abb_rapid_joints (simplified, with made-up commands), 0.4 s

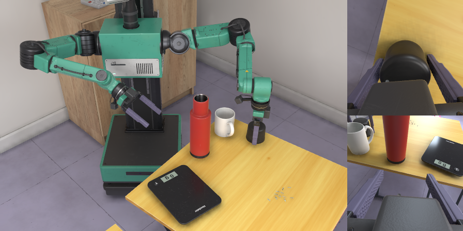R joints 107 43 -108 127 -127 24 -130, 389 98 128, 41 77 -48, 88 -47 0, 80. L joints 20 103 -36 103 99 -72 81, 360 503 17, 0 0 -100, 97 -25 0, 80. Torso joints 412. Camera 1541 227 1008, -80 -3 -60, -2 100 -2
T_ROB_R: MoveAbsJ [106.8,43.2,-107.5,126.6,-127.3,24.3,-129.7], v10, fine, tool0;
T_ROB_R: g_MoveTo 80.0;
T_ROB_L: MoveAbsJ [19.7,102.9,-35.6,103.2,98.6,-72.4,81.4], v10, fine, tool0;
T_ROB_L: g_MoveTo 80.0;
Set_torso [411.5];

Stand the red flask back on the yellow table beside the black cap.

T_ROB_R: MoveAbsJ [107.0,43.0,-107.8,126.4,-126.8,24.1,-129.9], v10, fine, tool0;
T_ROB_L: MoveAbsJ [20.7,104.1,-34.6,103.6,100.0,-74.1,81.2], v40, fine, tool0;
